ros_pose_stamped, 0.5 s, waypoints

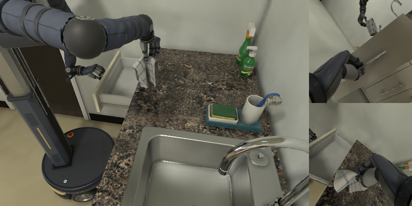R 511 -100 1083, 0 1 -100, 41 91 1, 0, tips 15 31 124, 21 46 124, 4 47 126, -12 47 122, -28 49 110. L 272 158 800, 76 -31 -57, -53 22 -82, 0, tips 16 -42 123, 22 -54 126, 4 -50 126, -13 -54 122, -27 -58 109. Base. Camera 381 -913 1589, 14 70 -70, 98 -20 0
right_pose: {position: {x: 0.5112, y: -0.1005, z: 1.0830}, orientation: {x: 0.207, y: 0.978, z: 0.006, w: 0.000}}
right_gripper: {position: 0.0005}
right_thumb: {thumb_x: 0.0147, thumb_y: 0.0312, thumb_z: 0.1237}
right_index: {index_x: 0.0213, index_y: 0.0461, index_z: 0.1242}
right_middle: {middle_x: 0.0035, middle_y: 0.0473, middle_z: 0.1256}
right_ring: {ring_x: -0.0123, ring_y: 0.0469, ring_z: 0.1219}
right_little: {little_x: -0.0280, little_y: 0.0488, little_z: 0.1095}
left_pose: {position: {x: 0.2718, y: 0.1576, z: 0.7996}, orientation: {x: -0.493, y: 0.738, z: -0.382, w: 0.259}}
left_gripper: {position: 0.0000}
left_thumb: {thumb_x: 0.0158, thumb_y: -0.0424, thumb_z: 0.1233}
left_index: {index_x: 0.0225, index_y: -0.0537, index_z: 0.1257}
left_middle: {middle_x: 0.0042, middle_y: -0.0499, middle_z: 0.1257}
left_ring: {ring_x: -0.0128, ring_y: -0.0544, ring_z: 0.1219}
left_little: {little_x: -0.0269, little_y: -0.0584, little_z: 0.1085}
base: {forward: 0.0000, left: 0.0000, turn_left: 0.000}

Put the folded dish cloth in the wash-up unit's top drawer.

right_pose: {position: {x: 0.4299, y: 0.0720, z: 1.0584}, orientation: {x: 0.207, y: 0.978, z: 0.007, w: 0.000}}
right_gripper: {position: 0.0000}
right_thumb: {thumb_x: 0.0177, thumb_y: 0.0595, thumb_z: 0.1126}
right_index: {index_x: 0.0185, index_y: 0.0323, index_z: 0.1173}
right_middle: {middle_x: 0.0048, middle_y: 0.0385, middle_z: 0.1213}
right_ring: {ring_x: -0.0123, ring_y: 0.0468, ring_z: 0.1219}
right_little: {little_x: -0.0276, little_y: 0.0496, little_z: 0.1095}
left_pose: {position: {x: 0.2713, y: 0.1575, z: 0.8001}, orientation: {x: -0.495, y: 0.737, z: -0.382, w: 0.258}}
left_thumb: {thumb_x: 0.0196, thumb_y: -0.0673, thumb_z: 0.1113}
left_index: {index_x: 0.0203, index_y: -0.0405, index_z: 0.1204}
left_middle: {middle_x: 0.0045, middle_y: -0.0458, middle_z: 0.1237}
left_ring: {ring_x: -0.0117, ring_y: -0.0502, ring_z: 0.1204}
left_little: {little_x: -0.0259, little_y: -0.0568, little_z: 0.1087}
